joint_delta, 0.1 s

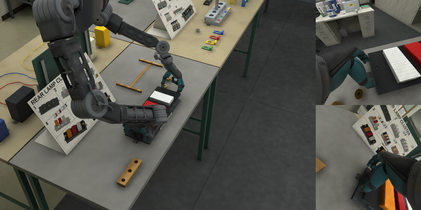R joints 21 25 -70 69 -104 77 38, 246 -105 51, -4 23 -97, -99 15 8, 70, tips 18 5 125, 24 90 126, 7 90 125, -10 40 65. L joints -18 13 1 83 51 -44 -27, 341 245 53, -19 -37 -91, -98 17 13, 70, tips 12 -5 124, 22 -90 125, 7 -90 125, -10 -40 65. Torso joints 651. Base. Camera 587 -1223 1280, -15 73 -67, 98 20 0

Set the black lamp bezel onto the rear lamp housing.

R501485499470500492484501t498499500i500500500m499499500r500500499 L510496494473511511482501t504501500i501500500m500500500r500500500 B500500500
